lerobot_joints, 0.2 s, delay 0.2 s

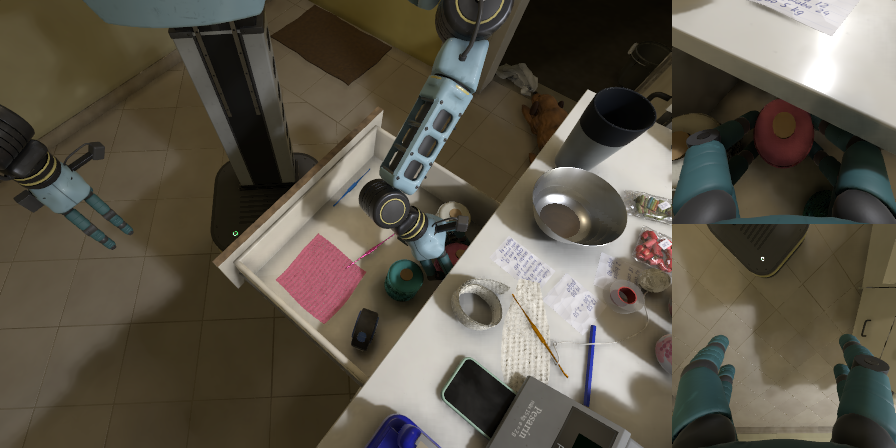R joints 98 56 -121 124 79 -67 24, 373 -200 151, 0 0 -100, 71 71 0, 112, tips 19 -66 131, 19 66 131, -19 66 131, -19 -66 131. L joints 64 56 -106 89 -151 78 44, 479 469 62, 24 69 -68, 95 -30 4, 46, tips 18 31 130, 19 -31 131, -19 -32 131, -19 31 131. Torso joints 705. Camera 708 225 726, -44 2 -90, 7 100 -1
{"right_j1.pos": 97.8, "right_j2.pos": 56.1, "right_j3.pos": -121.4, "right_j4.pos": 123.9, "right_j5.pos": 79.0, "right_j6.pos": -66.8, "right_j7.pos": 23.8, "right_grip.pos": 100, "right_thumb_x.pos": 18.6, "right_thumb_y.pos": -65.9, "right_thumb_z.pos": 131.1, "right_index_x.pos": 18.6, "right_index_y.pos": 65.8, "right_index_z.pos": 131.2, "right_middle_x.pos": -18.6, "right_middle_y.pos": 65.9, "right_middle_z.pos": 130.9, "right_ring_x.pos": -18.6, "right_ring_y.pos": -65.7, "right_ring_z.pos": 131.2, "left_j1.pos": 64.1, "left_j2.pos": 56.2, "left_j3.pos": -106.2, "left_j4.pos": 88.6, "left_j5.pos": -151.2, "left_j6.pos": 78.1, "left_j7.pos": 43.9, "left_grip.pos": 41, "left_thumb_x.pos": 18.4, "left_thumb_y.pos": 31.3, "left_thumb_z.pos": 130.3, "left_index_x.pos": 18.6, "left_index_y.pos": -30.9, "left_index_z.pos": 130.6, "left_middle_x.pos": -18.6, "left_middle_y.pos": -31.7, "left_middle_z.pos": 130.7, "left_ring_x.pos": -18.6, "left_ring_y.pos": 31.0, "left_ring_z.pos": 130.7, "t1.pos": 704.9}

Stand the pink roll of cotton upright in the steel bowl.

{"right_j1.pos": 97.7, "right_j2.pos": 56.0, "right_j3.pos": -121.4, "right_j4.pos": 123.8, "right_j5.pos": 79.0, "right_j6.pos": -66.7, "right_j7.pos": 23.8, "right_grip.pos": 100, "right_thumb_x.pos": 18.6, "right_thumb_y.pos": -65.8, "right_thumb_z.pos": 131.2, "right_index_x.pos": 18.6, "right_index_y.pos": 66.2, "right_index_z.pos": 131.0, "right_middle_x.pos": -18.6, "right_middle_y.pos": 65.6, "right_middle_z.pos": 131.6, "right_ring_x.pos": -18.6, "right_ring_y.pos": -65.7, "right_ring_z.pos": 131.2, "left_j1.pos": 65.8, "left_j2.pos": 58.9, "left_j3.pos": -105.9, "left_j4.pos": 98.8, "left_j5.pos": -150.2, "left_j6.pos": 86.7, "left_j7.pos": 48.8, "left_grip.pos": 28, "left_thumb_x.pos": 18.6, "left_thumb_y.pos": 21.7, "left_thumb_z.pos": 128.4, "left_index_x.pos": 18.6, "left_index_y.pos": -15.4, "left_index_z.pos": 127.0, "left_middle_x.pos": -18.6, "left_middle_y.pos": -15.1, "left_middle_z.pos": 127.1, "left_ring_x.pos": -18.6, "left_ring_y.pos": 15.0, "left_ring_z.pos": 126.6, "t1.pos": 705.1}
